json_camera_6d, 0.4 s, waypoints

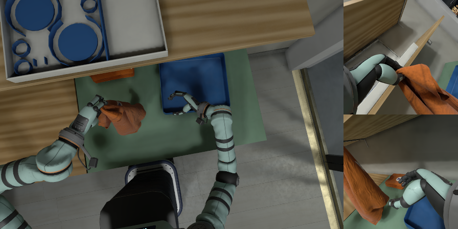R 5 -36 933, -82 28 50, -26 -96 11, 50, tips 12 8 104, 17 71 105, 3 71 105. L -203 -27 679, 24 -43 87, -35 80 49, 0, tips 13 -41 101, 18 -48 105, 4 -46 103. Base. Camera 1244, 0 -11 -99
{"right": {"position": [0.005, -0.036, 0.933], "rotation": [-0.509, 0.038, -0.860, -0.260, -0.959, 0.111], "gripper": 0.050, "thumb": [0.012, 0.008, 0.104], "index": [0.017, 0.071, 0.105], "middle": [0.003, 0.071, 0.105]}, "left": {"position": [-0.203, -0.027, 0.679], "rotation": [0.907, 0.419, -0.044, -0.347, 0.802, 0.486], "gripper": 0.000, "thumb": [0.013, -0.041, 0.101], "index": [0.018, -0.048, 0.105], "middle": [0.004, -0.046, 0.103]}, "base": [0.000, 0.000, 0.000]}

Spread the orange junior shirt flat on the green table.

{"right": {"position": [0.005, -0.039, 0.935], "rotation": [-0.509, 0.039, -0.860, -0.260, -0.959, 0.111], "gripper": 0.050, "thumb": [0.012, 0.008, 0.104], "index": [0.017, 0.071, 0.105], "middle": [0.003, 0.071, 0.105]}, "left": {"position": [-0.203, -0.030, 0.681], "rotation": [0.907, 0.419, -0.045, -0.347, 0.803, 0.484], "gripper": 0.000, "thumb": [0.017, -0.065, 0.086], "index": [0.016, -0.025, 0.093], "middle": [0.004, -0.040, 0.100]}, "base": [-0.012, 0.000, 0.000]}
